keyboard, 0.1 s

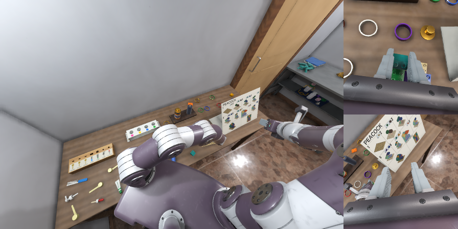R 481 487 306, 23 70 67, 94 0 -33, 43. L 253 810 433, -14 77 63, 97 0 23, 30. Base. Camera 906, 0 80 60, 100 0 0

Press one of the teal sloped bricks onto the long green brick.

L> x30
